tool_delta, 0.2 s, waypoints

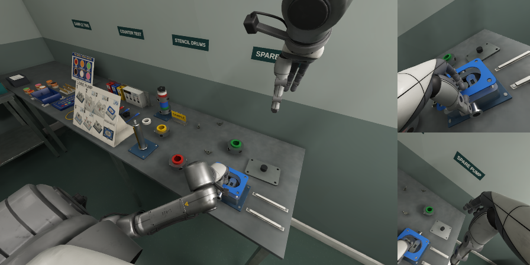R 201 211 382, 0 100 0, 52 0 85, 104, tips 9 -10 133, 25 112 135, 7 113 135, -11 113 131. L 97 630 380, 15 99 -2, -50 6 -86, 5, tips 17 -37 122, 19 -67 124, 7 -49 67, -11 -46 61. Base. Head 31 41. Camera 719, 0 66 75, 100 0 0

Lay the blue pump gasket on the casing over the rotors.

R500500500 L499500503500500500495t501487495i501513493m500500500r500500501 B500500500
